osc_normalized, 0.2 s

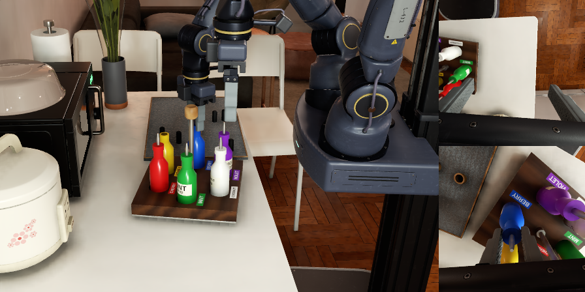R 440 10 896, 0 0 -100, -61 80 0, 26. L 350 383 1109, 0 0 -100, 0 100 0, 110. Base. Camera 349 1308 1474, 2 -90 -44, -100 -3 2

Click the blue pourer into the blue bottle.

[-0.002, 0.000, 0.001, 0.000, 0.000, 0.000, 1.00, -0.003, 0.000, 0.001, 0.000, 0.000, 0.000, -1.00, 0.000, 0.000, 0.000]
